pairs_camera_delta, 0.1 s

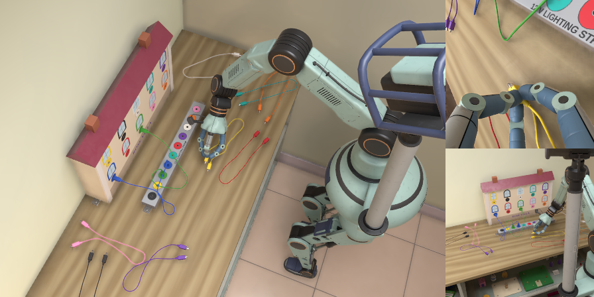R -54 21 1803, -24 92 31, 20 -27 94, 2, tips 0 -5 142, 10 1 145, -12 2 145. Base. Camera 2420, 4 -49 -87

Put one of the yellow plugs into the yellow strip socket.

position x=+0 y=+0 z=-1 rotation rx=+0.3 ry=-0.1 rz=-0.2 grip=+4 thumb thumb_x=+0 thumb_y=+11 thumb_z=-6 index index_x=-24 index_y=-9 index_z=-17 middle middle_x=+24 middle_y=-9 middle_z=-14 | base forward=+0 left=+0 turn_left=+0.0
